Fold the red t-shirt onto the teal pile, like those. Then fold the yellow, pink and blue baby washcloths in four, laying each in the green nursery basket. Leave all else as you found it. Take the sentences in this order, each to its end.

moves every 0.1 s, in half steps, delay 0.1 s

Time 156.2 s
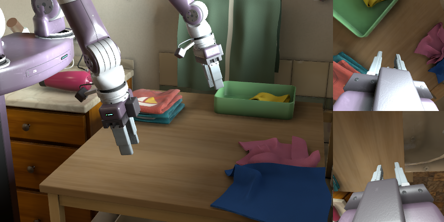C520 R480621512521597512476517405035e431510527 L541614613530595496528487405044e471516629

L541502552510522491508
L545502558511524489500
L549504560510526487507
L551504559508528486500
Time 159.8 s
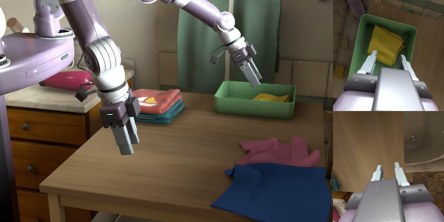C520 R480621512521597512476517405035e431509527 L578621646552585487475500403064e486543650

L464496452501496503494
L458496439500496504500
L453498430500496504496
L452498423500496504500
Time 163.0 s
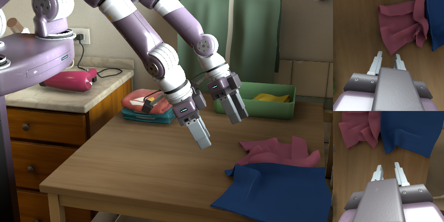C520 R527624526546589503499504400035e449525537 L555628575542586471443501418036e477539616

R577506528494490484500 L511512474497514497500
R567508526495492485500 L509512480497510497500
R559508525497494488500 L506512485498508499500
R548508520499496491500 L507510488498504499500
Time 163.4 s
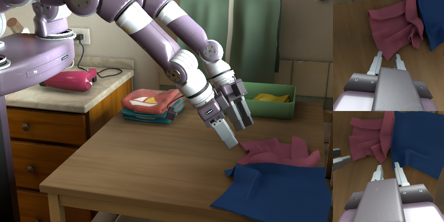C520 R543627532554584504506501400035e455536541 L558631570540585466435501424036e479547615

R538508518500496494500 L507512490
R531512515 L508514492
R524516515 L507514494
R521520513 L504514495
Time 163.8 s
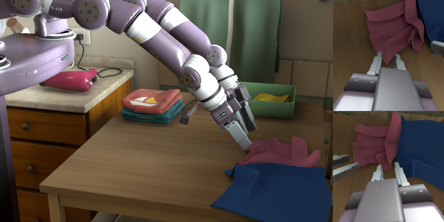C520 R551629536557582505508500400035e459544542 L560634568540585465434500425036e480552614

R518522514498500499500 L504512495
R515524511 L503508497
R513522510 L501506498
R508518508 L498502499
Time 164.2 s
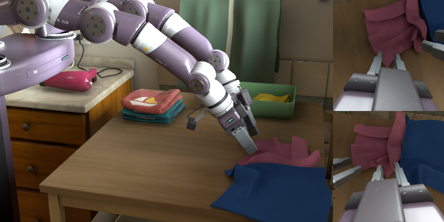C520 R556635538557582504508499400035e462552544 L561637567540585465434500425036e481557613

R504512506
R499506502
R497500501
hold
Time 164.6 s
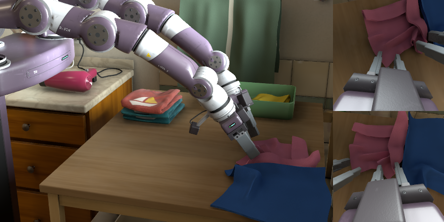C520 R557637539557582504508499400035e462557545 L561638567540585465434500425036e481558613

hold
R492500499 L497502501
R486504498 L498506499
R483508499 L498510499
R486508498 L498510499
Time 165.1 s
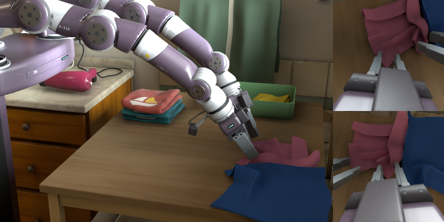C520 R556638539557582504508499400035e462557544 L561639566540585465434500425036e481559613

R487510499 L497514501
R494510500 L500512500
R496514500 L497510501
R497514501 L497506501
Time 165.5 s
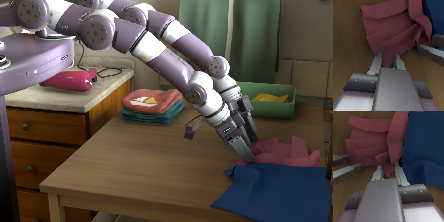C520 R554641538557582504508499400035e462557544 L562642566540585465434500425036e481563613

R496512500
R497508501
L497506501
hold
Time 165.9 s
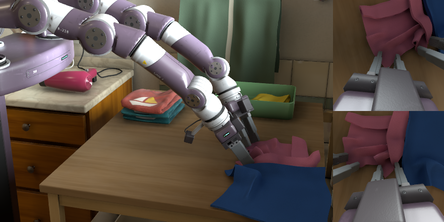C520 R554643538557582504508499400035e462560544 L562642566540584465434500425036e481564613

hold
R498500499500500500495 L496506500500500500494
hold
hold
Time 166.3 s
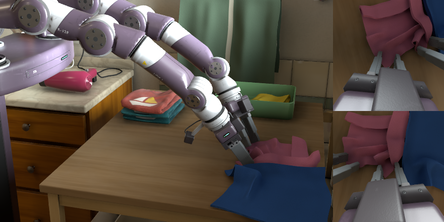C520 R554643538557582504508499400030e462560544 L562642566540584465434500425030e481564613

hold
R497500501500500500495 L497506503502500501495
hold
hold
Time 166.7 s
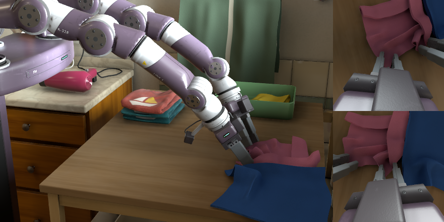C520 R554643538557582504508500400025e462560544 L562642566541584465434501425026e481564613

L495506502499500502500
R500500500500500500495 L495506502499500502495
hold
hold
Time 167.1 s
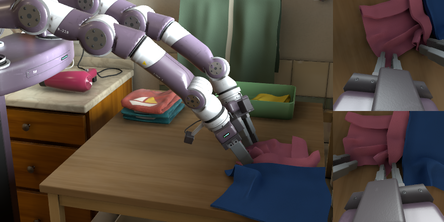C520 R554644539557582504508500400020e462560544 L562642566540584465434500425021e481564613

hold
R497500501500500500494 L495506502500500500494
hold
hold
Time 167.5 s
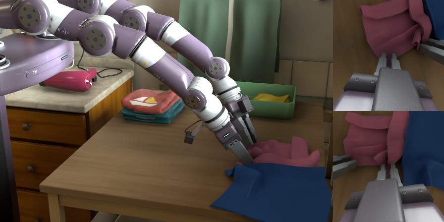C520 R554644539557582505508500400014e462560544 L562642566541584465434500425015e481564613

hold
R498500499500500500496 L496506500501500503495
hold
R498500499500500500497
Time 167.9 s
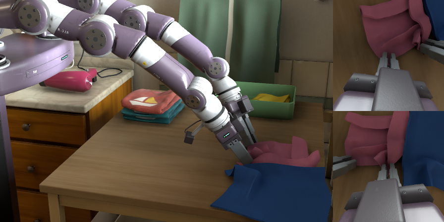C520 R554644539557582505508500400011e462560544 L562642566540584465434500425011e481564613

hold
R497500501500500500497 L495506502500500500496
hold
R497500501500500500508
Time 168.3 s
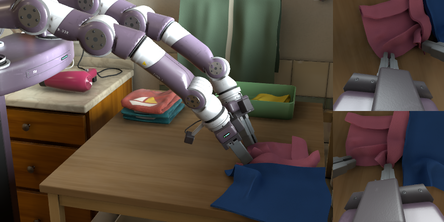C520 R554643538557582505508500400000e462560544 L562642566540584465434500425007e481564613

hold
hold
R498500499500500500497 L495506502502500501496
L495506502502500501497
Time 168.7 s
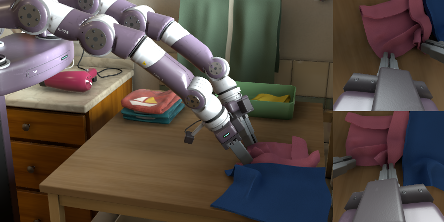C520 R554643539557582505508500400006e461560544 L562642566541584465434500425007e481564613

R497500501500500500508
R497500501 L495506502499500502500
hold
R498500499500500500497
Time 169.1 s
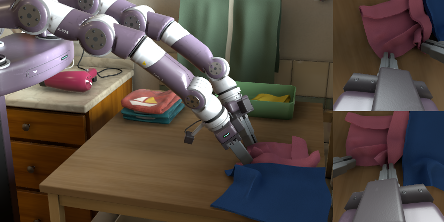C520 R554643539558582505508500400006e461560544 L562642566540584465434500425006e481564613

hold
hold
R497500501
hold
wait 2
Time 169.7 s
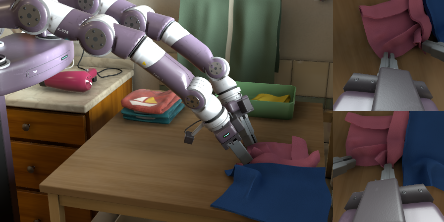C520 R554643538558582505508500400000e461560544 L562642566540584465434500425006e481564613

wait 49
R497490501
R497478501
R500472500
R500474500500500500509
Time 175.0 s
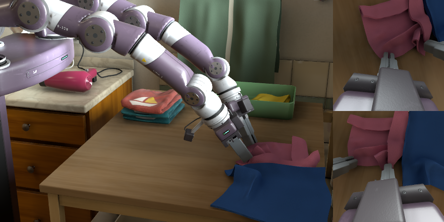C520 R554641539558582505508500400000e461558544 L562642566540584465434500425006e481564613

R500482500
R503488499499500502519
R505492498
R505494498500500500509
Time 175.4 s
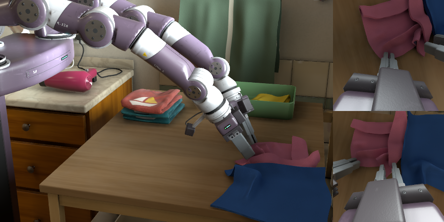C520 R554638538557582504508500400021e462555544 L562642566540584465434500425006e481564613

R505498498
R505496498
hold
hold
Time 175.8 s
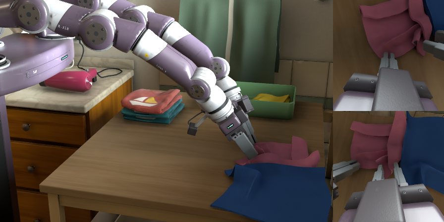C520 R556637538557582504508500400030e462557544 L562642566540584465434500425006e481564613

hold
R497502501
R497508501
R498514499
R498514499
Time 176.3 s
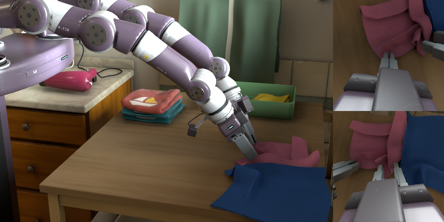C520 R556639538557582504508500400030e462558544 L562642566540584465434500425006e481564613

R498516499
R498514499
R498514499
R498508499
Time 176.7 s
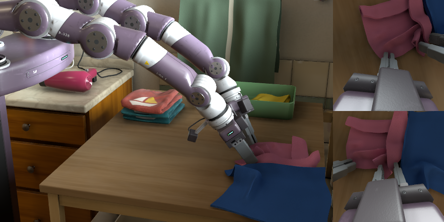C520 R556642537557582504508500400030e462561544 L562642566540584465434500425006e481564613

hold
R497498501500500500497
R497498501500500500509
R497500501500500500495
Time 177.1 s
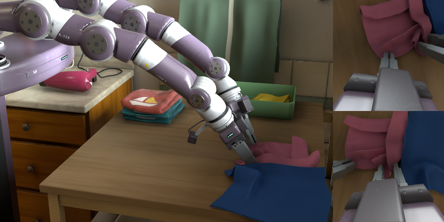C520 R556643537557582504508500400028e462563544 L562642566540584465434500425006e481564613

hold
hold
hold
R498498499500500500495
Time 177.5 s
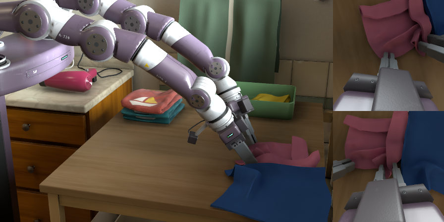C520 R556643538557582505508500400024e462563544 L562642566540584465434500425006e481564613

hold
hold
R496498500498500499495
hold
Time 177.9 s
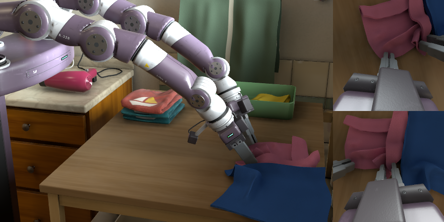C520 R556643537557582504508500400014e462563544 L562642566540584465434500425006e481564613

R498498499500500500500
hold
R498498499500500500495
hold
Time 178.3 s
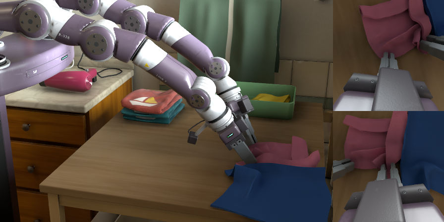C520 R556643537557582504508499400010e462563544 L562642566540584465434500425006e481564613

hold
hold
R497500501500500500497
hold
hold
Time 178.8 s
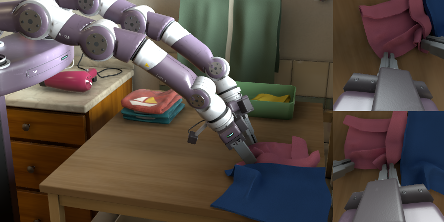C520 R556643537557582504508499400008e462563544 L562642566540584465434500425006e481564613

hold
hold
R496498498
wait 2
R497500501
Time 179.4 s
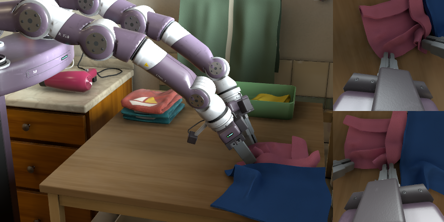C520 R556643537557582504508499400007e462562544 L562642566540584465434500425006e481564613

hold
hold
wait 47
R497492503503500499500 L495496507
R494482504504500500500 L493488512
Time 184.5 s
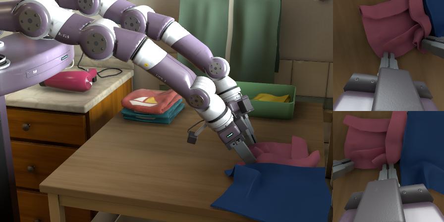C520 R555643537557582504508500400006e462562544 L562642566540584465434500425006e481564613

R491472505504500500500 L493476517500502500500
R488466508506500500500 L490466518
R483462508508500501500 L489460521500504500500
R483458508508500501500 L488458523
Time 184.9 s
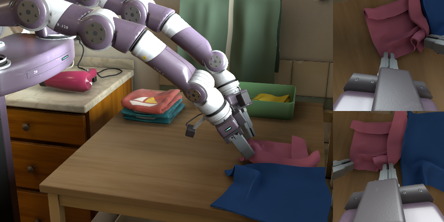C520 R554638538557582508508504400005e461556543 L561637569540584464433500426006e481557615

R483458510508498501500 L486456522502502501500
R481456509508498501500 L484456522502504501500
R479456508510500502500 L484454522
R479456508510500502500 L484454522499504502500
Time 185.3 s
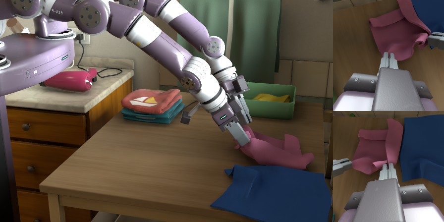C520 R551629540557581513508510401005e459547543 L558628574539584463431501428006e480546617

R477458508508500501500 L483454519
R474458506508500501495 L480456517500504500500
R472456505510500502500 L474454520502504501500
R470454505510500502500 L474450521501504503500
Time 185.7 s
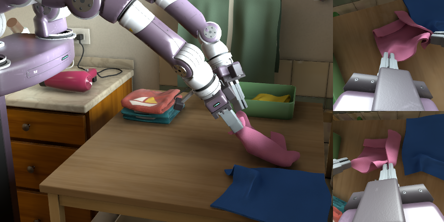C520 R546620542556581518508517402003e456537542 L555619578538584462429501429006e477536621

R465454505509502504500 L471450522499504502500
R463452506509502504500 L469450522500504500500
R461452505511502505500 L467448521500504500500
R461454505511502505500 L465448520502506501500
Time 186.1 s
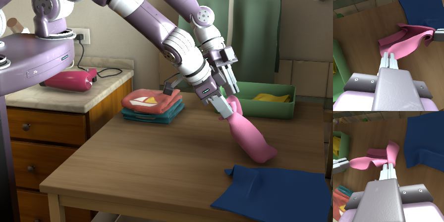C520 R539610543555580523506523403003e451527541 L549608583537584461427500431006e472526624

R459456504511502505500 L464448519
R459456504509502504500 L464450517499504502500
R458456506509500504500 L465454516499504502500
R458458506509500504500 L463454515502506501500
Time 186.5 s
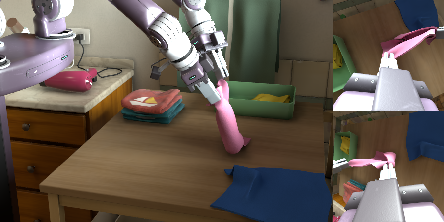C520 R531601544554580528504530405003e444518541 L542598587536584460425500433006e465515628

R459460504509502504500 L463454510
R460460503508502506500 L462456508501504503500
R458460502508502506500 L463454506501504503500
R458460502508504506500 L463452506503504503500
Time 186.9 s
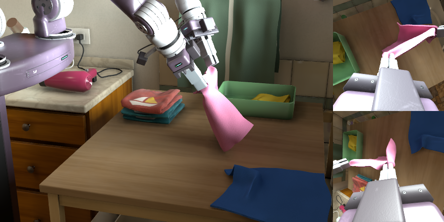C520 R523593545552579532502536407003e437510541 L534589589534585460424500435006e457507630

R458460502508504506500 L461454505503504503500
R456460501508502506500 L460456507503504503500
R456466501508502506500 L461462505505504504500
R456470501508502506500 L459466504505504504500
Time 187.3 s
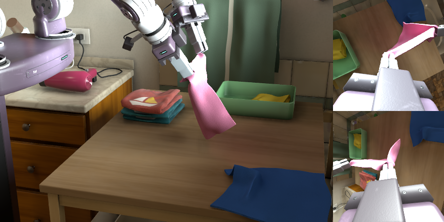C520 R514585545550579535498542409003e429502541 L526580590532586461422500437006e450500633

R457478499508502506500 L461474505505504504500
R457484499507502505500 L461480505505504504500
R456490501506502507500 L459486504505502504500
R454494502506502507500 L456492505505502504500
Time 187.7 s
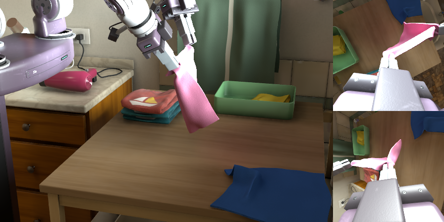C520 R505580545548578539495547412003e423498542 L518575591529588463421500439006e443495634

R452496501506502507500 L454494507505504504500
R450498500504502506500 L452494506507504505500
R450498500503502508500e484494502 L450496505507502505500e477474503
R452498499505502509500 L452496506507502505500
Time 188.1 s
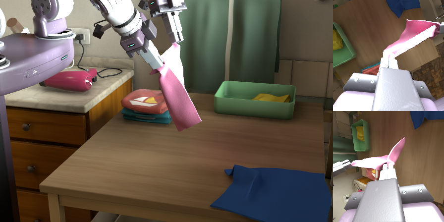C520 R495580546545579542492550414003e417495542 L508574592526590465420500440006e437492635

R457498499503502508500 L458496506507504505500
R461500499504502506500 L464498504
R470498500502502505500 L470496505506502502500
R477498499 L477496503
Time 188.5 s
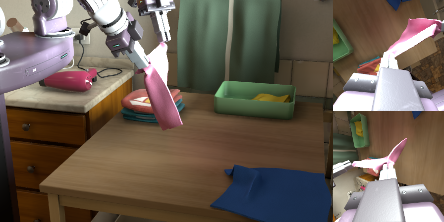C520 R487580546542579544489553416003e412493543 L500574593523592468419500441006e432488636

R487498499501500503500
L497498503
hold
hold
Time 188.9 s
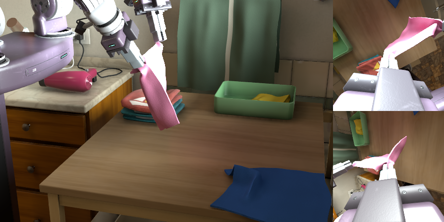C520 R485580546541579545488553416003e410492543 L498574593522592469419500441006e430487636

hold
hold
hold
hold
hold
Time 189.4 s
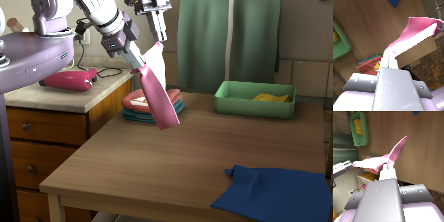C520 R485580546541579545488553416003e410492543 L498574593522592469419500441006e430487636

hold
hold
hold
hold
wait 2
